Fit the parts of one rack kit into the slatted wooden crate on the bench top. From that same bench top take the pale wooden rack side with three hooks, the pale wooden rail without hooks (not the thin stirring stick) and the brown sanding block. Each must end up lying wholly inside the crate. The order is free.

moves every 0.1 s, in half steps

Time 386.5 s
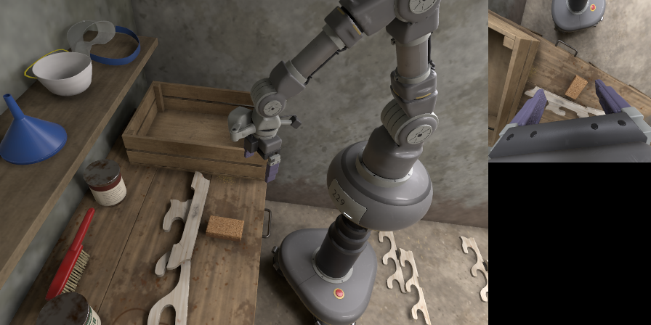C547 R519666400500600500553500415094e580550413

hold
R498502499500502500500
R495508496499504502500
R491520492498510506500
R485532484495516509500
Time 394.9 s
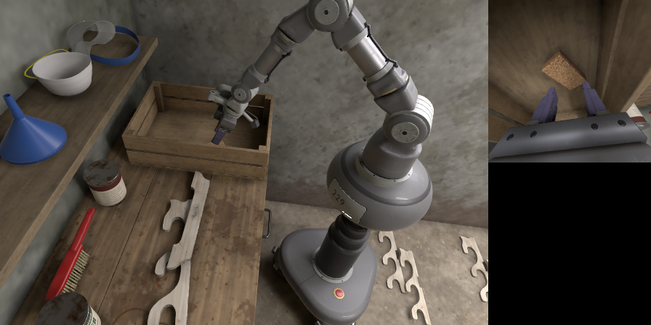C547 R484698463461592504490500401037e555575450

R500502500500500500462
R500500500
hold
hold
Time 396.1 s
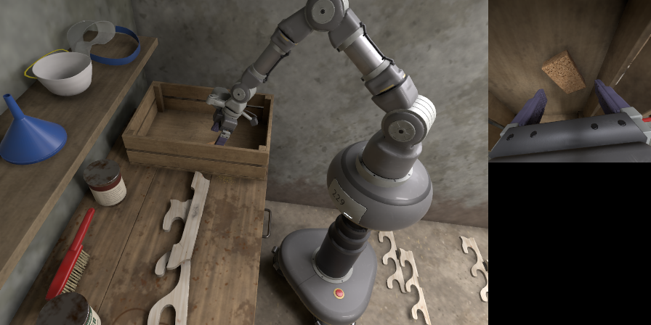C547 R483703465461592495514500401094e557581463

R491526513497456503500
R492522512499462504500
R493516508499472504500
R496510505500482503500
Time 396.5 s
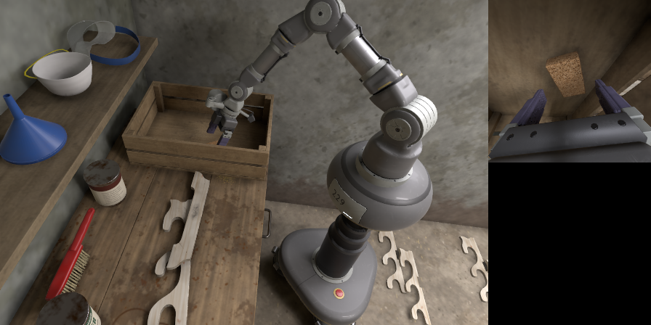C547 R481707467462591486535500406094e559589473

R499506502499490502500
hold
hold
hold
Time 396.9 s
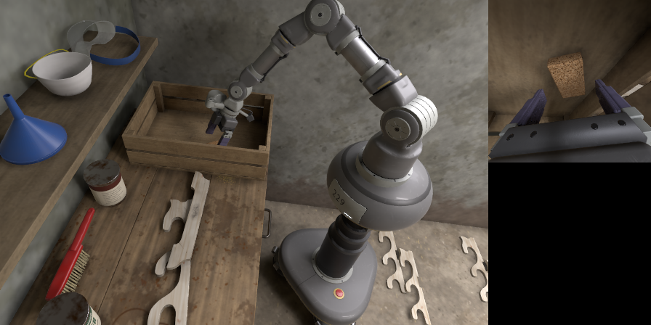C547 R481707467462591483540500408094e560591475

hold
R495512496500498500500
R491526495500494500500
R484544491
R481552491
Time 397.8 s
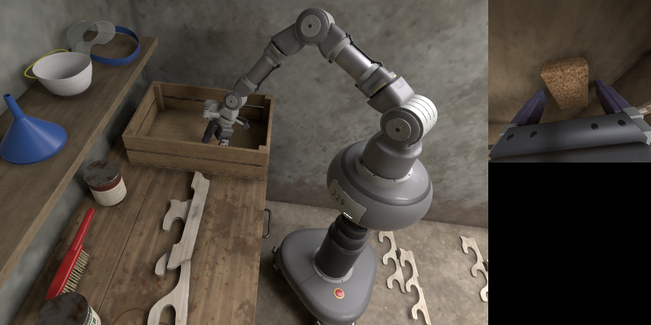C547 R478717465462591482542500409094e555599476

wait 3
R500498500500500500460
R500498500500500500460
R500498500500500500460
hold
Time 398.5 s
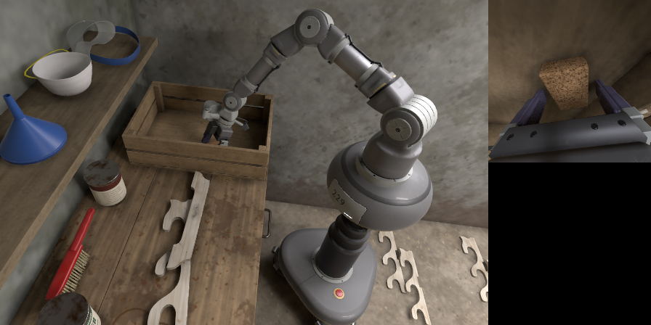C547 R477717465462591482542500409087e554599476

R500500500500500500460
R500500500500500500460
R502500501500500500490
R502500501500500500490
R502494501500500500490
R500484500
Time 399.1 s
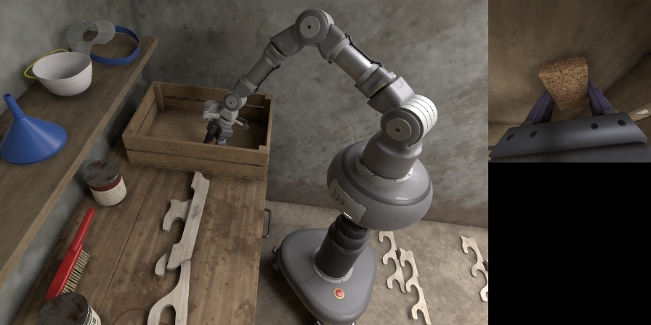C547 R477717465462591482542500409061e555599476

R501472498500502500500
R503460497500508500500
R507460495500516500500
R511468496500526500500
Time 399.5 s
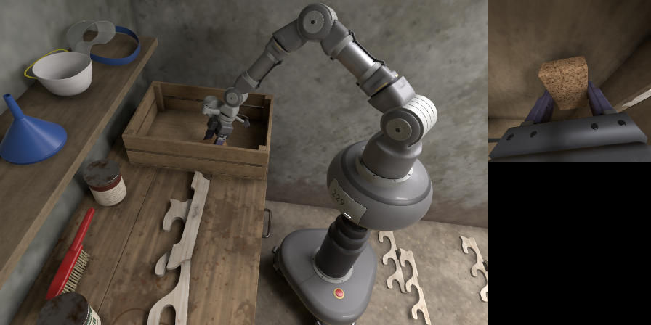C547 R478712465461591484538500407061e556595474

R515482495500532500500
R517492493500538500500
R515496495501534498500
R512498495501528498500
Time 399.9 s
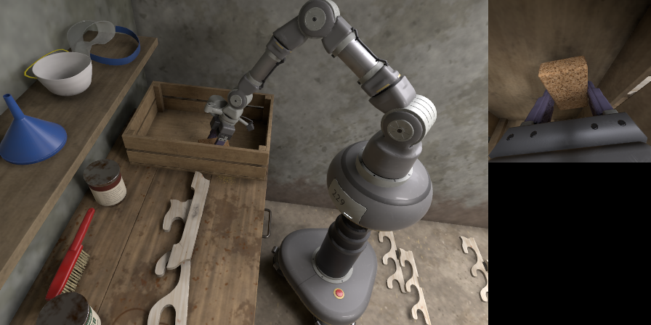C547 R480710464459591491520500402061e554589468

R508498497501520498500
hold
hold
R500498500
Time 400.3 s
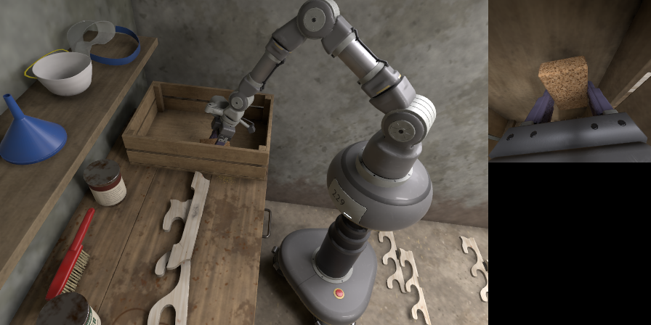C547 R481710464459591494513500401061e553587464

hold
hold
R503498500500504500500
R507498498500512500500
R511500496500522500500
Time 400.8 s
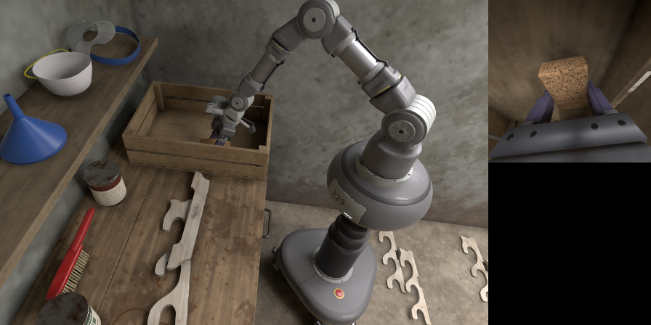C547 R481710464459591495512500401061e553587463

R514502493500530500500
R515512495500532500500
R514520496502530501500
R511532496500524500500
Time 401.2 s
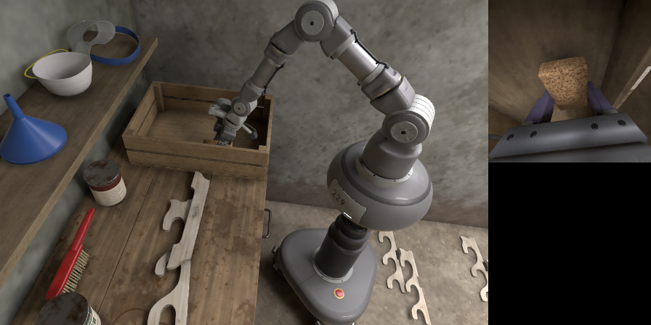C547 R483712463459591502494500400061e550585457

R507536498
R504532498
R503524500
R500514500
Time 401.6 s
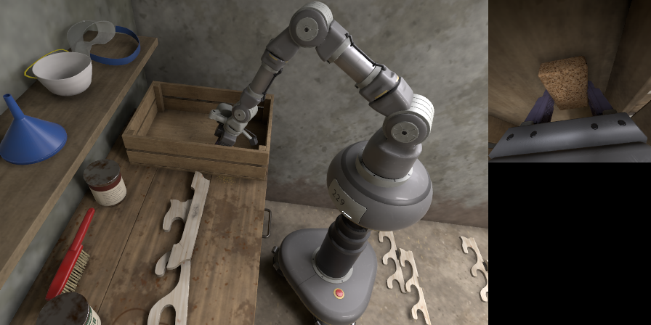C547 R484717463459591504490500401061e547588455

hold
hold
hold
R500500500
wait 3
R500500500500500500519
hold
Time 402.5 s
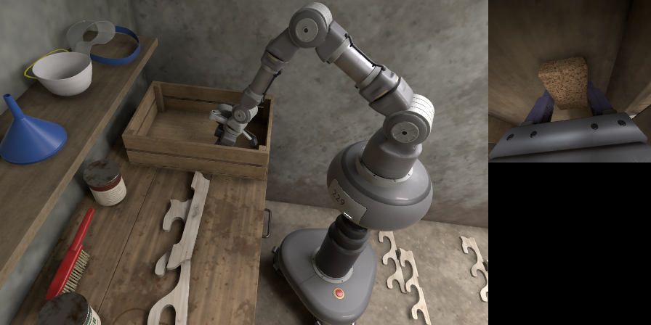C547 R484717463458591504490500401061e547589455

hold
hold
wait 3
R503492500
R504482498
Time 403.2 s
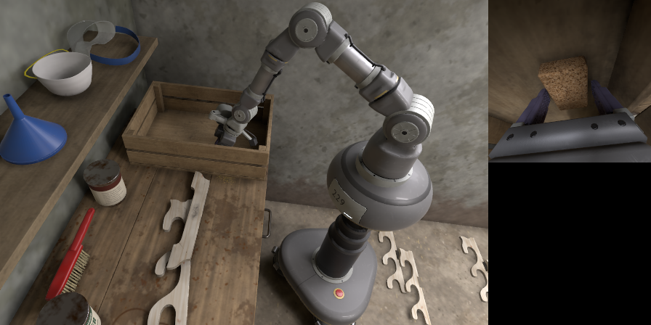C547 R484717463459591504490500401080e547589455

R510458498
R514432496500500500489
R518402497
R521380497
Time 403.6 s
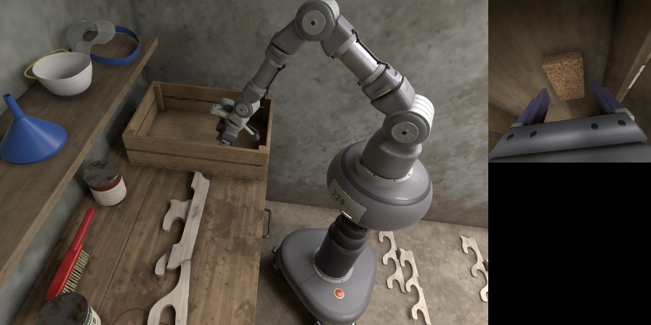C547 R485711462458591504490500401080e551582454

R522366493500498500500
R523358486500492500500
R517356472500484500500
R513358458500474497500
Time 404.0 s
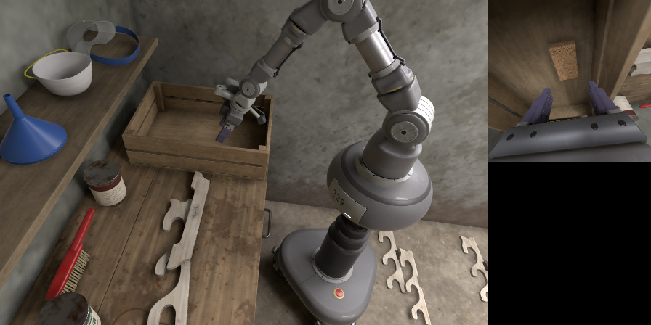C547 R488691461458591504491500400069e563567449

R505366443500464497500
R498374432500458497500
R494396425500452500500
R489418421500450500500
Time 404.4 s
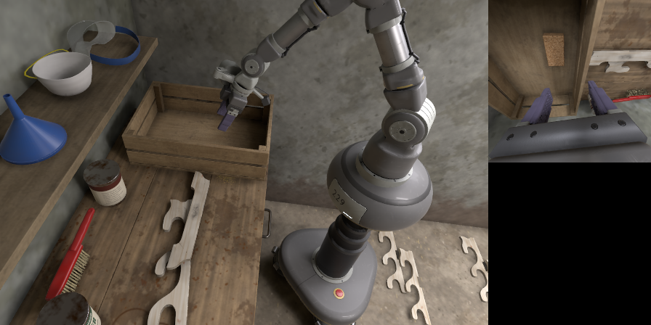C547 R489670453459591497509500400069e575557446

R485452420500448500500
R479484421500448500500
R476514421497448500500
R474536421497450500500
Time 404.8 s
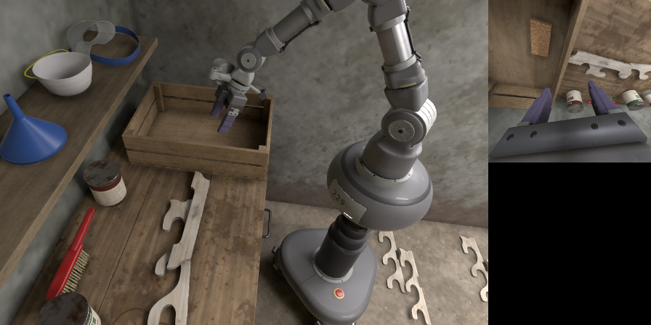C547 R487663441461591486535501406069e575557447

R472554422497450500500
R475568422499450502500
R475580422499450502500
R477588424499450502500
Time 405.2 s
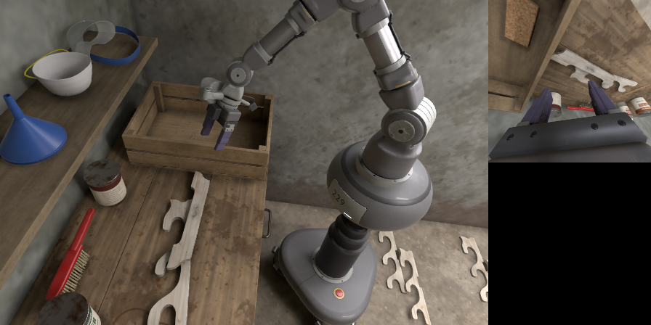C547 R483671429467591476559500419069e566565452

R477590424500450500500
R478592422500450500500
R478592422500450500500
R478592422499450502500
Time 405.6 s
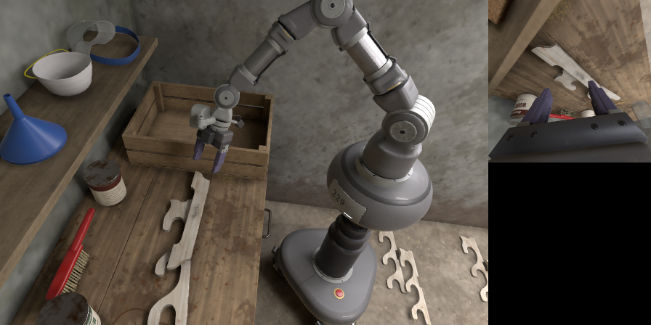C547 R479687416476591467580500440069e554578454

R478590425499450502500
R478588425499450502500
R480580426499450502500
R480574429500452500500
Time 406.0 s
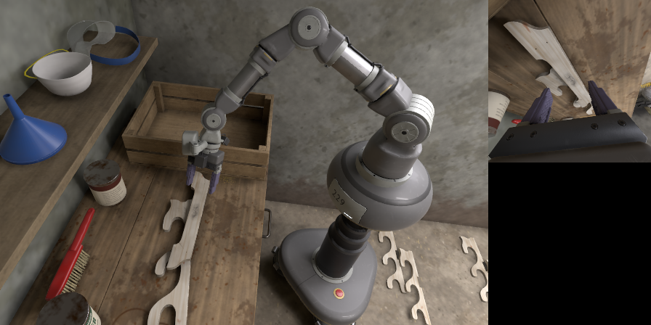C547 R475701404485591461593500464069e543593453

R480562438500458500500
R484550446500464500500
R487536460500472503500
R493524472500482503500
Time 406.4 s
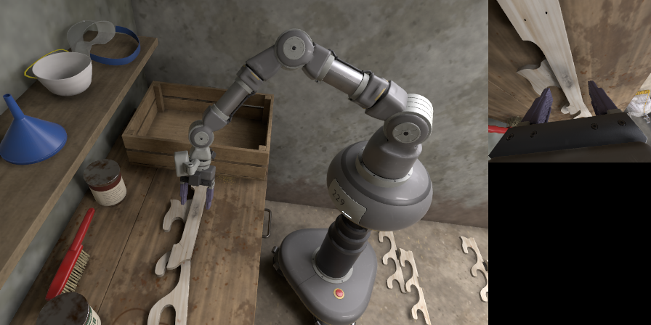C547 R473709396493591459598499483069e536604449

R496514483
R499506492500496500500
R500502497
hold
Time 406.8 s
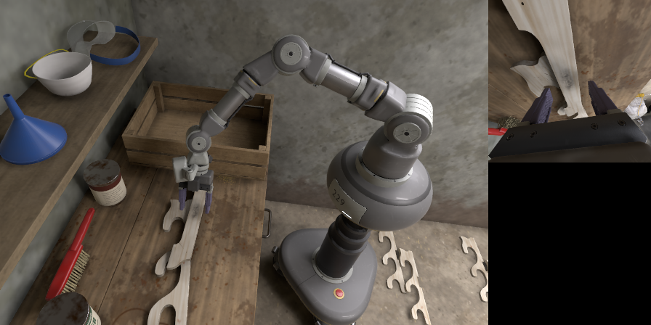C547 R472711393495591459599500489069e535607447

hold
R497508497
R497516495
R495528490
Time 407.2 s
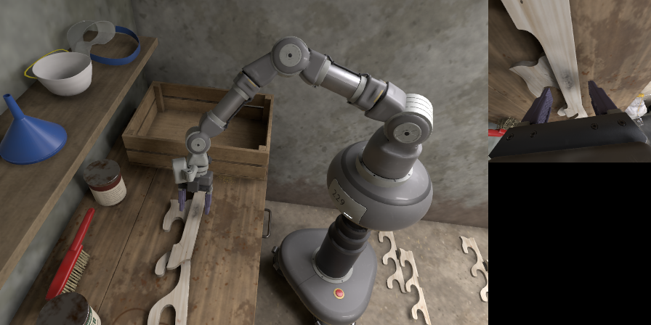C547 R472713393496591459599500489069e535607447

R498532487
R498530487
R499524492
hold
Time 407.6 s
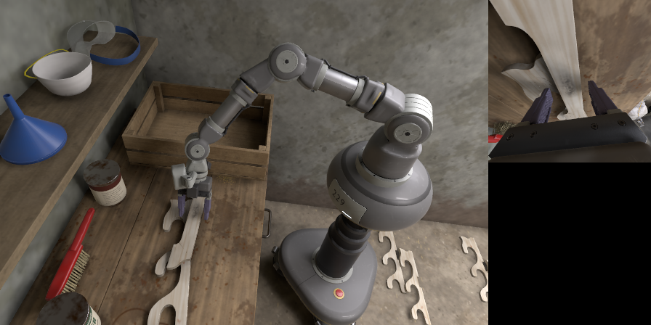C547 R471717391496591459599500489069e533611446

hold
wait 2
R500500500500498500460
R500500500500498500460
R500500500500500500460
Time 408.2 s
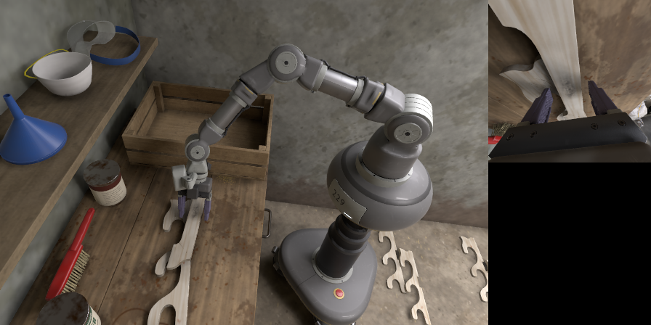C547 R471718391496591459599500489069e533612445

hold
hold
R500498500500500500460
R500498500500500500460
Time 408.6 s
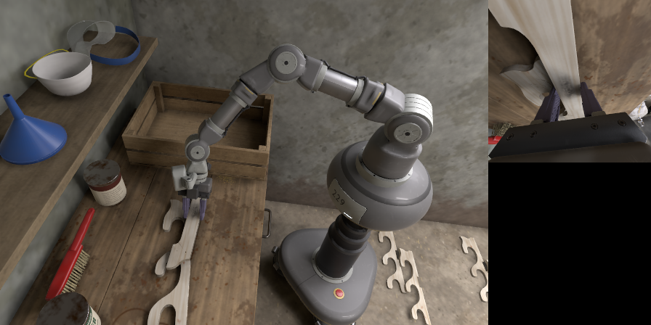C547 R471718391496591459599500489040e533612445

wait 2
R501490498
R501480498
R500458497
R501436496500502500500
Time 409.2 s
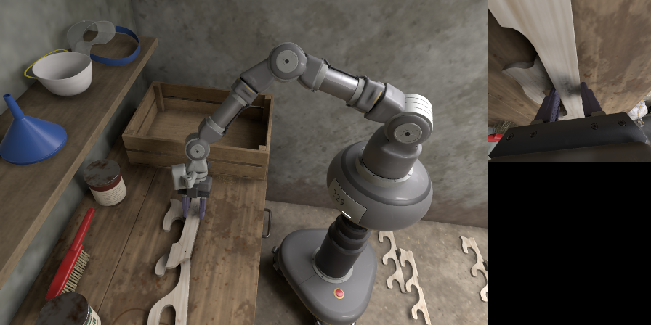C547 R471716391496591459599500489040e533610445

R500410494500506500500
R498388493500514500500
R497372492500524500500
R497368492500532500500
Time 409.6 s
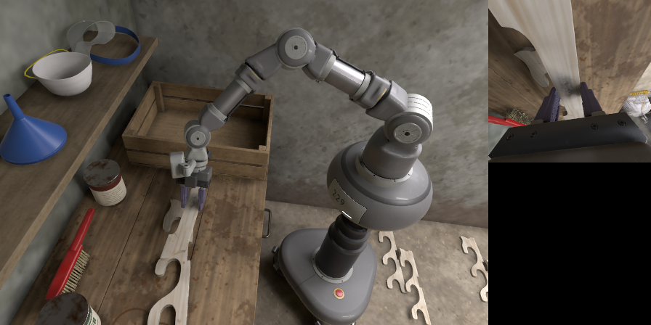C547 R471701390493591459599500483040e537599445

R497376492500536500500
R497392492500536500500
R497418495500530500500
R498442496500522500500
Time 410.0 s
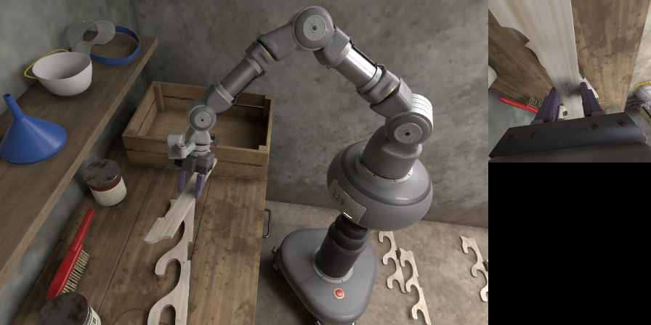C547 R470683388485591461594500465040e544585441

R498466499
hold
hold
hold
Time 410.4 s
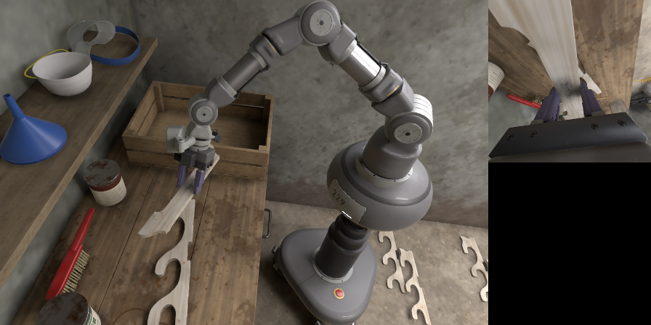C547 R470679388483591462592500460040e546581440

hold
R501498508499504502500
R498498520499508502500
R497498543500518500500
R496498565500526500500
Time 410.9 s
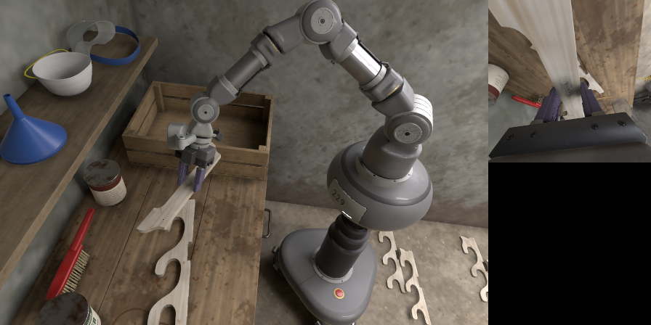C547 R470679392481591463589500455040e546581441

R493498590500534500500
R493498608500542500500
R491498620500546500500
R490498624500548500500
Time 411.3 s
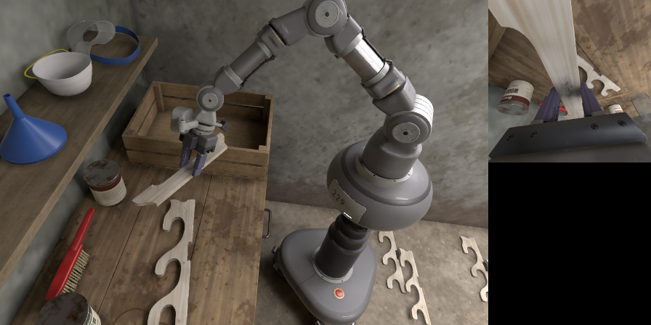C547 R468679408473591467578500437040e550578446

R491500625500550500500
R491498625500550500500
R493498627500550500500
R493498627501548498500
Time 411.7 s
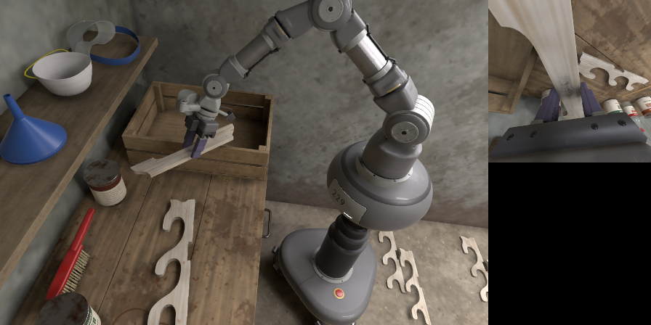C547 R467679427466591475558500419040e554576450

R491498628501548498500
R491498628503550500500
R491498628502550501500
R493500627502550501500
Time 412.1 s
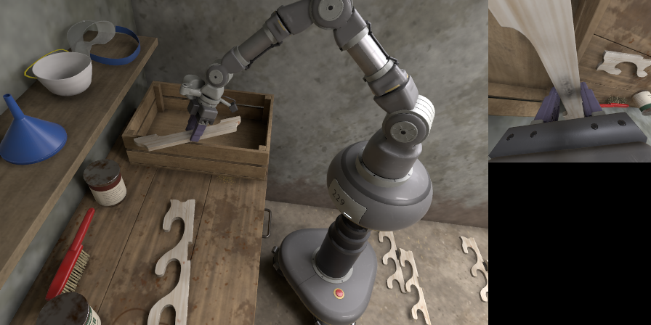C547 R466679444462591484539500408040e556575452

R493506627502550501500
R494518625500548500500
R494540622500548500500
R495564618500546500500
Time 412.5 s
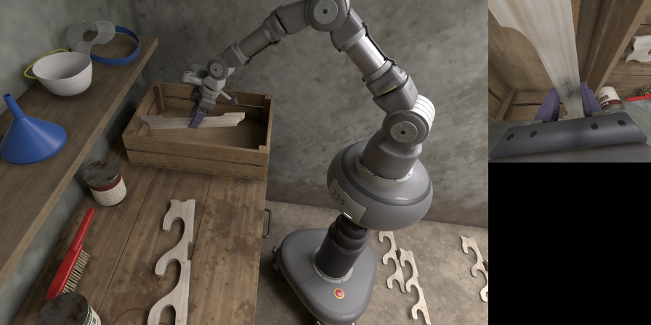C547 R464683466459591495510499401040e555577454

R495592602502540501500
R497612585502532501500
R497620561502524501500
R500620543503516500500
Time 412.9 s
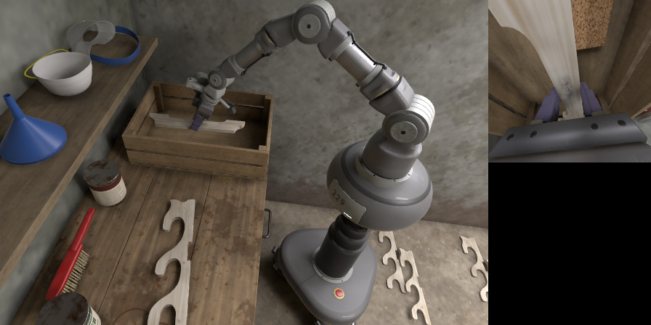C547 R463699479458591502493499400040e549588458

R501610523503510500500
R502598510
R500580503
R500564500500500500500
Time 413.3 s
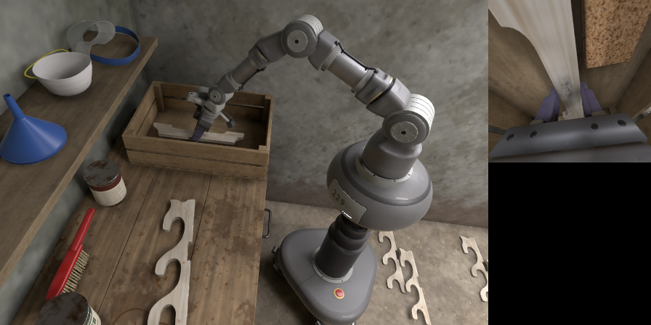C547 R463714481458591505489500401040e544599460

R501544498
R501530498
hold
hold
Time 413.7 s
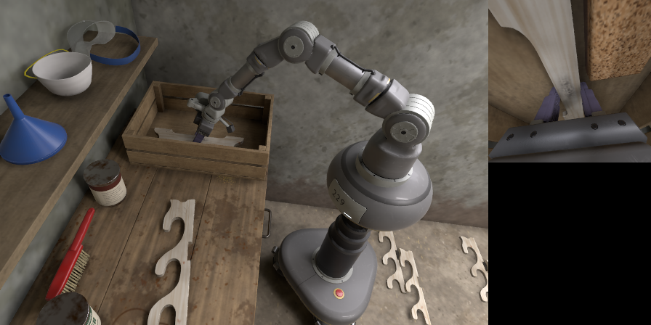C547 R463719481459591504490500401040e543603461

hold
hold
R500502500500500500519
hold
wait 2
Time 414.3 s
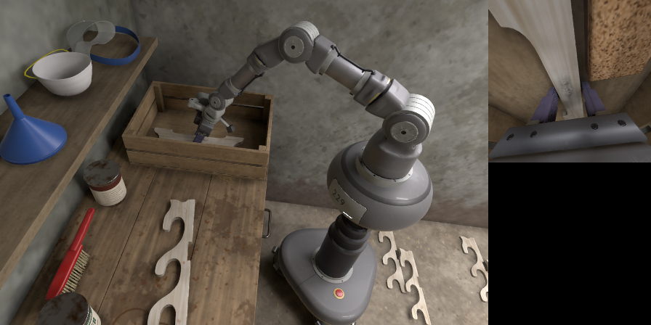C547 R463719481459591504490500401057e543603462

hold
hold
R500494500
R500484500
R500462500
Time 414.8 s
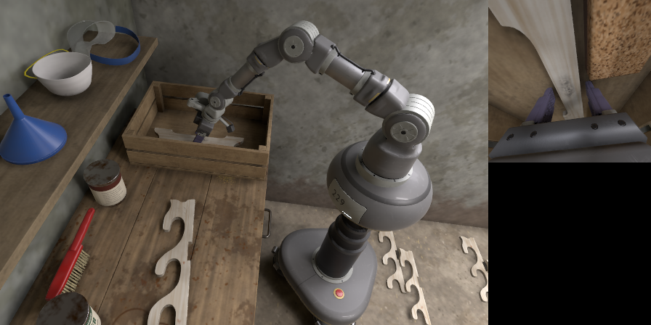C547 R463719481459591504490500401059e543603461

R501432498
R501404496500498500496
R501378487500496500500
R502368467500488500500
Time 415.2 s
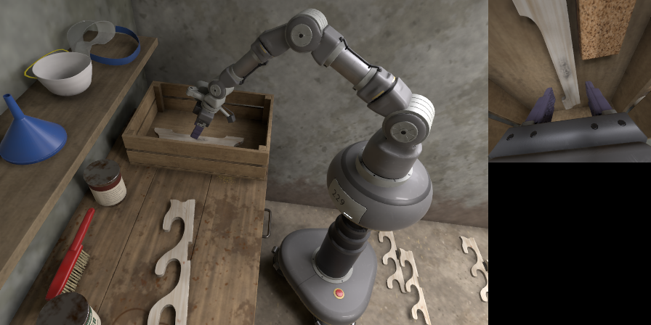C547 R463704480458591504491500400059e546594460

R502364446500480500500
R503376418500470500500
R503394396500460500500
R503420378500454500500
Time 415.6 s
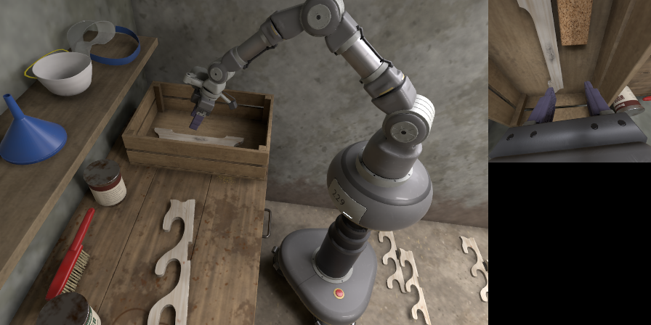C547 R464685468458591498506501400055e552581455

R504448368500450500500
R505472361498448499500
R505488361497448500500
R505496361497448500500
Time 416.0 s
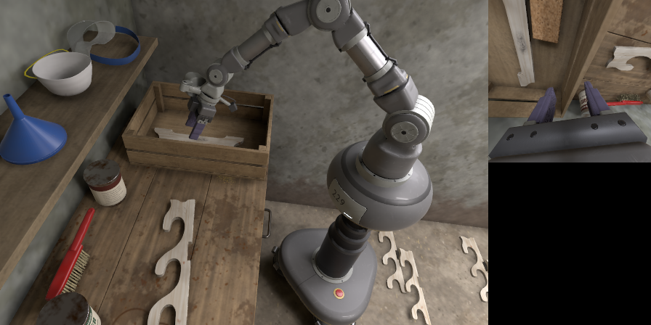C547 R464681447460591487532500405055e555576452

R505502361499448502500
R505508361499448502500
R505516361499448502500
R507526362498448499500
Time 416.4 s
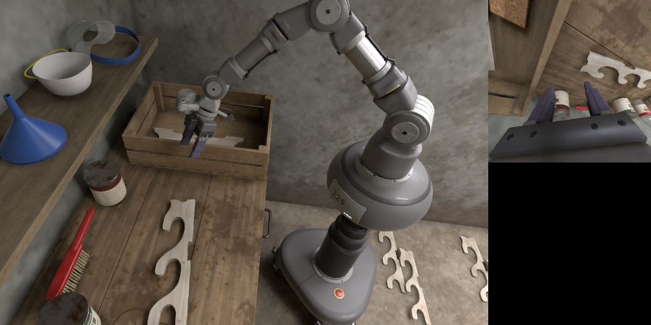C547 R465682426465590476557501418055e553577449

R508536363498448499500
R509546362498448499500
R508556363499448502500
R508562363499448502500
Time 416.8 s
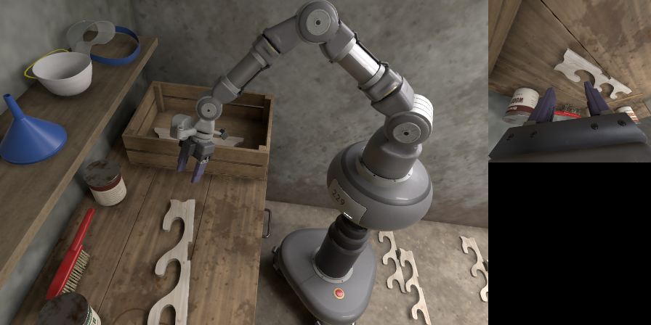C547 R466689405473591467577500437055e547582445

R508564363499448502500
R510566365499448502500
R510566365497448500500
R510566365497448500500
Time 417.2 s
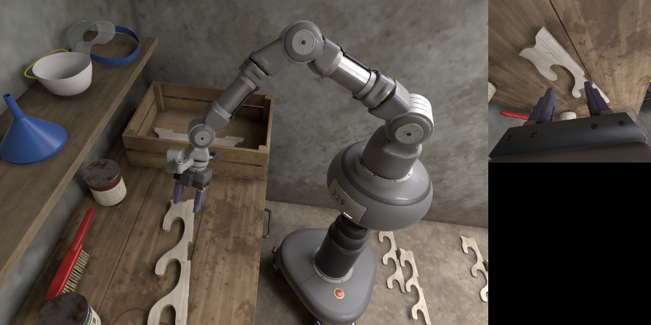C547 R468699384483590460592500460055e538593439

R510566365497448500500
R511562366499450502500
R510558370499450502500
R509550380499454502500
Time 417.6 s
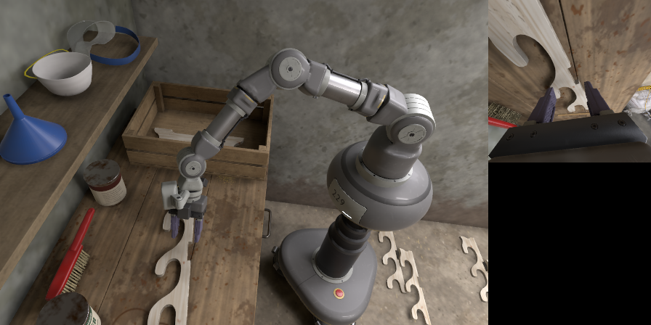C547 R469708366493590457599500483055e531606430

R509542396500460500500
R507532419500470500500
R506522441499478502500
R503512463499486502500
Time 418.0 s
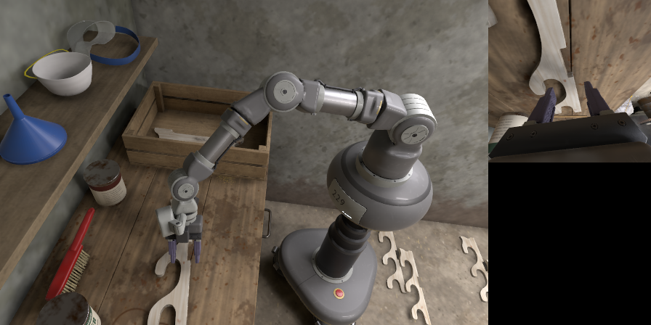C547 R470714351502590456600500504055e528617420

hold
R499502492
hold
hold
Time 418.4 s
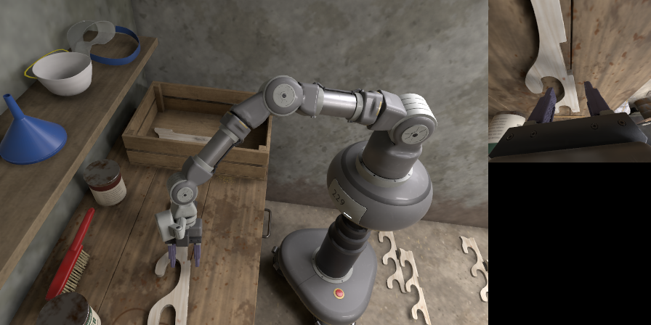C547 R470715350502590456600500506055e528618418

hold
R501508496
R501516493
R502528486
R500534482
